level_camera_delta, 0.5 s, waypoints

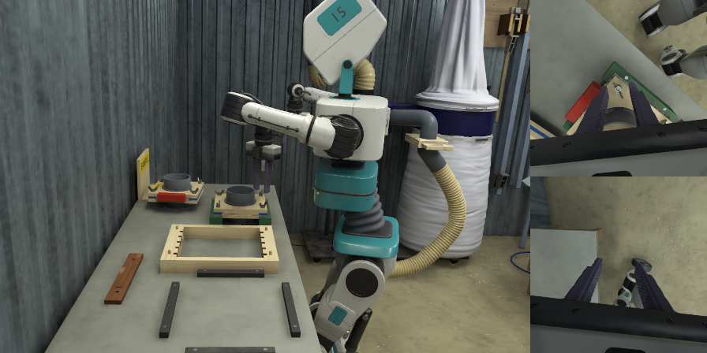R 137 439 1997, 0 100 0, 100 0 -5, 60. L 7 509 1662, 0 100 0, 79 0 -62, 38. Base. Camera 608, 1 27 96, 100 -4 0

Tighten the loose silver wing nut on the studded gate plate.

R500500500500500500500 L536400502500500500500
